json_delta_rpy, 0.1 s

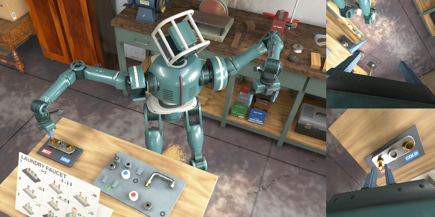R 149 -693 104, -1 0 -100, 82 58 -1, 22. L 310 354 325, 0 0 -100, 0 100 0, 110. Base. Camera 1277 -284 1384, -68 12 -72, 17 98 -1

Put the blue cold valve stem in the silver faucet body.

{"right": {"position": {"x": 4.7, "y": 8.2, "z": 10.6}, "grip": 0.24}}
